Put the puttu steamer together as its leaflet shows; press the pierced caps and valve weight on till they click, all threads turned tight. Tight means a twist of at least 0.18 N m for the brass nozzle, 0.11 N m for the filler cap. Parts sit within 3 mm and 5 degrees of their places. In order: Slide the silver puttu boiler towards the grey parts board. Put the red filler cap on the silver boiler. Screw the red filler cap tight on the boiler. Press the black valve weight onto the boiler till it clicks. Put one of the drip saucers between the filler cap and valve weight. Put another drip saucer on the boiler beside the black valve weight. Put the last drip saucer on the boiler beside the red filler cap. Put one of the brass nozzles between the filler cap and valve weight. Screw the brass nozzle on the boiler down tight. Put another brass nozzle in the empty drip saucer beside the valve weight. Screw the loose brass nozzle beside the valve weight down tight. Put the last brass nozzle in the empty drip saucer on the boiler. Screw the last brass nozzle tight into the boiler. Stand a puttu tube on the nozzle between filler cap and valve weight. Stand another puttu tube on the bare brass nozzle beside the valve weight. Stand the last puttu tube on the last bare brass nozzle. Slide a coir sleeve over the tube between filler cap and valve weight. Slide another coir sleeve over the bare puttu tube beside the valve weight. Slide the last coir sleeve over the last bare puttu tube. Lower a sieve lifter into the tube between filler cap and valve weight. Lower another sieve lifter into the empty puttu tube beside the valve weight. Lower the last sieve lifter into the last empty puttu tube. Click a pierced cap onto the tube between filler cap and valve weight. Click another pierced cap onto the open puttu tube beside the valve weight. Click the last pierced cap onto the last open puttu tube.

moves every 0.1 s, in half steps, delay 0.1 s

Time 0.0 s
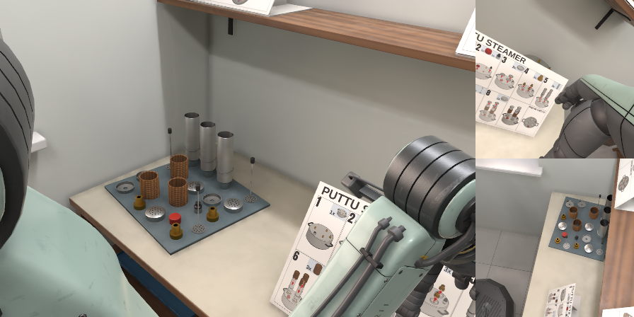C530 R570605343500600500585500552115t519487648i527625649m505626650r484626645e499617305

hold
B501500502
B503500509
B505500517
B508500526
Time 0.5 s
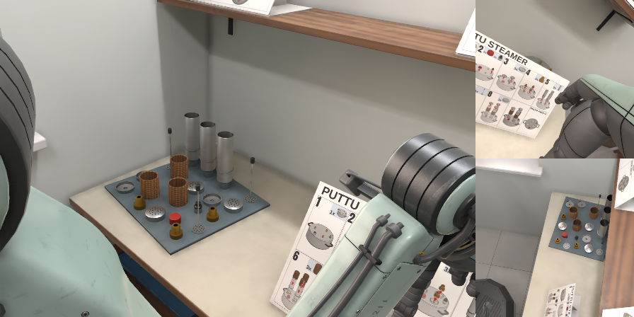C530 R569605346500600500584500554115t519487648i527625649m505626650r484626645e500617306

B511500534
R500500504 B513500541
B515501547
B517501553
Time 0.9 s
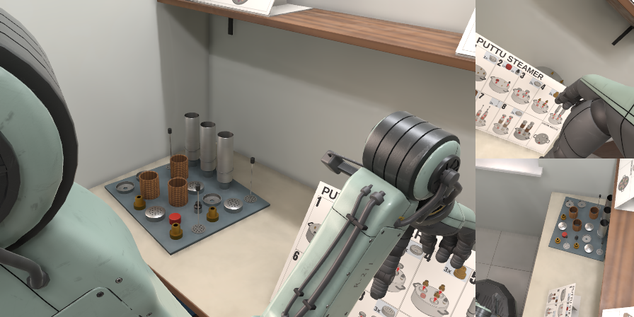C530 R566605360500600500579500561115t519487648i527625649m505626650r484626645e500617314

B518501556
B520501560
B521501563
B521501565
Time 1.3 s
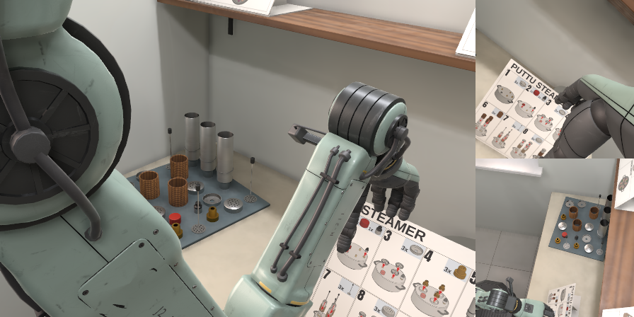C530 R557605384500600500567500574115t519487648i527625649m505626650r484626645e500617328

B521501565
R498500500 B521501564
B520501562
B518501559
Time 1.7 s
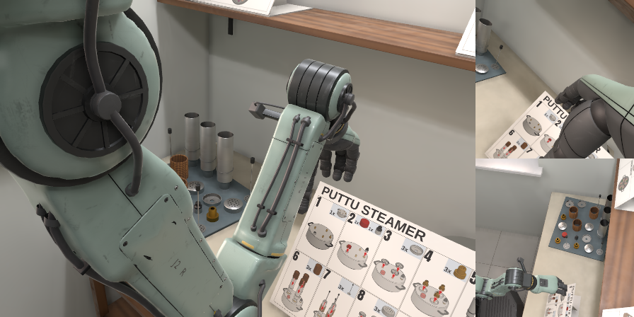C530 R541605410500600500551500586115t519487648i527625649m505626650r484626645e497617343

B517501555
B516501550
B514501543
B512501536
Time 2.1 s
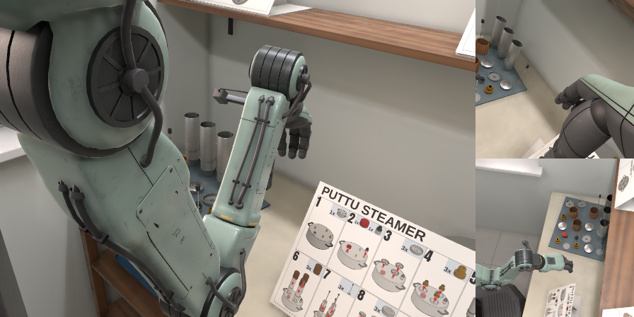C530 R522605431500600500534500594115t519487648i527625649m505626650r484626645e492617356

B510501528
R501498496 B507501520
B504500512
R503500497
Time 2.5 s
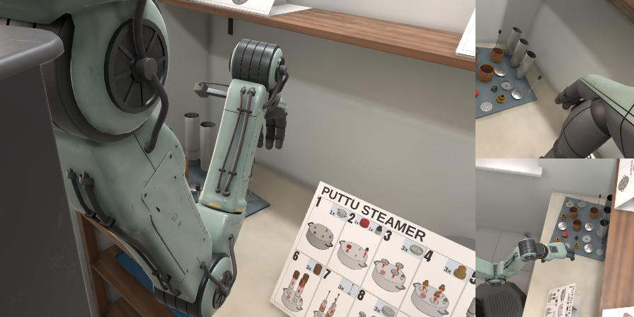C530 R513605439500600500526500597115t519487648i527625649m505626650r484626645e488617362

hold
hold
hold
hold
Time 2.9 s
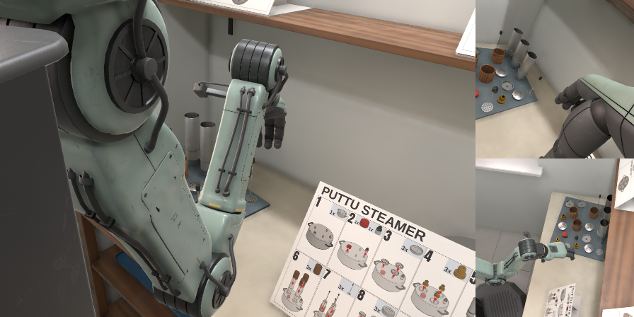C530 R513605439500600500526500597115t519487648i527625649m505626650r484626645e488618363

E497500
E480500
E451500
E417500
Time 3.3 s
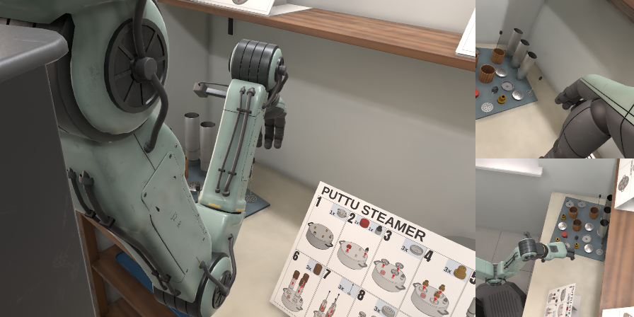C530 R513605439500600500526500597115t519487648i527625649m505626650r484626645e488618363

E390500
E375500
E376500
E393501
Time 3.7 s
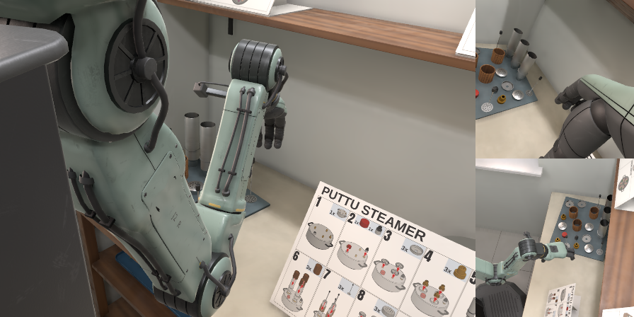C530 R513605439500600500526500597115t519487648i527625649m505626650r484626645e488618363

E424501
hold
hold
hold
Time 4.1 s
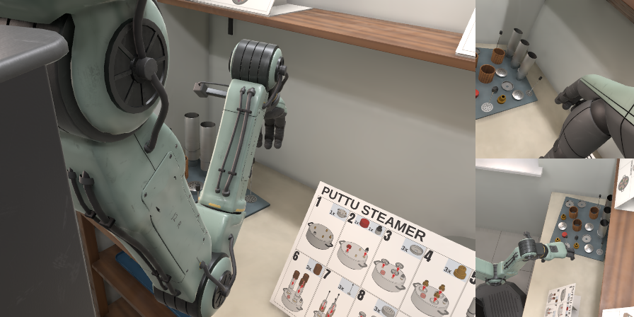C530 R513605439500600500526500597115t519487648i527625649m505626650r484626645e488618363

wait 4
Rm500499500
Ri498500500m500486501r500492501
Ri495500500m501449484r500462497
Ri493500499m502432456r502428468
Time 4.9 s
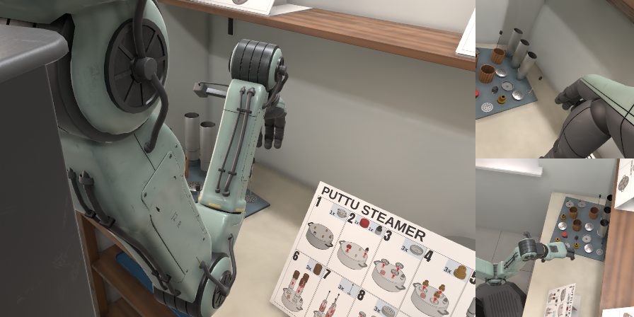C530 R513605439500600500526500597115t519487648i527625649m505623650r484625646e488618363

Rm502446447r502435444
Rm502477460r504464440
Rr502492464
Rm501498492
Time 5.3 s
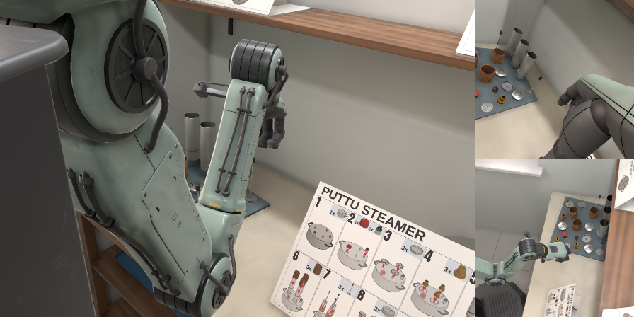C530 R513605439500600500526500597083t519487647i520625648m507553599r486549594e488618363

Rm500500495r500500496
Rm500500496
Rr500500499
R504502503t500501501i499492502
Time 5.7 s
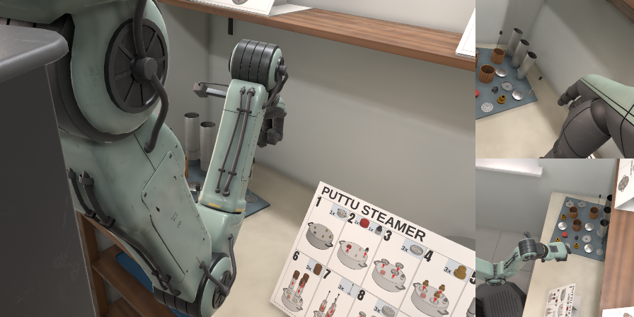C530 R513605439500600500526500597083t520487647i520625648m508553590r487549580e488618363

R523520517494510497500t500505501i499489502
R549540535488522495500t500508501i500487501
R565552546487524493500t500510501i500488500
R572558551488520495500t500510500i500489500
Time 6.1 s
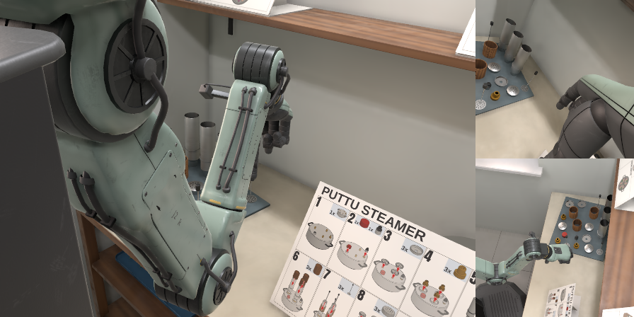C530 R517608441501600497531503595075t520490648i519616650m508552590r487549580e489617365

R575560552491518496500t500510500i500490500
R576558549491516496500t500511500i500489500
R576558547493514495500t500511500i500489500
R576560547493514495500t500512500i500489500
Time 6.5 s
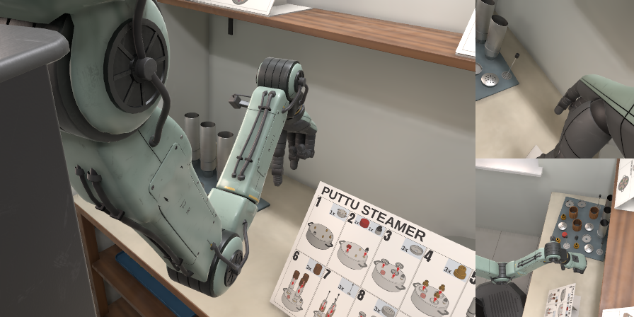C530 R535623453502599485546512588053t520504649i519600650m508552590r487549580e493613371

R579562543494514497500t500511500i500489500
R580562538494512497500t500511500i501489500
R584560519495512496500t500510500i501489500
R588556501496512497500t500510500i500495500
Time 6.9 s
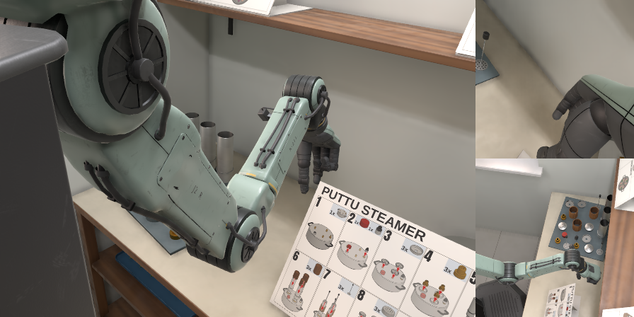C530 R552636462502598478555518582032t520518649i520587650m508552590r487549580e500607378

R590546484496510497500t500510500i500495500
R594532468496510497500t500510500i500497500
R597522457496510497500t500506499i501490498m500500499r500500499
R597514453495510498500t500499500i500499500m499500500r500499500
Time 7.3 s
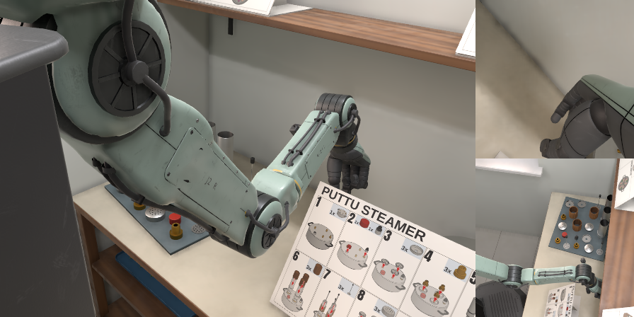C530 R572646459500596473562521576017t520530649i520580650m508552590r487549580e509602380

R595510449495508498500t500501500i500500501m500500501r500500501
R594508450496508497500t500506499i500496499m500500499r499500500
R594506450497508499500t502522494i503480493m500500497r500501497
R592506451497506499500t500501500i500501500m500501500r500500499
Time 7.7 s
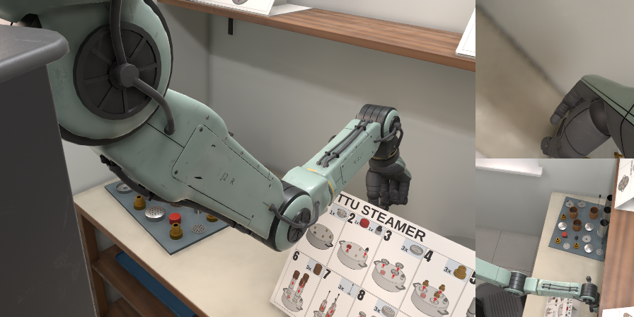C530 R590649450498595470566524571014t520532649i521577650m508552590r487548580e519597379

R576516460497504499500m500500501r500500501
R552526471m500500502
R528520484r500500501
hold
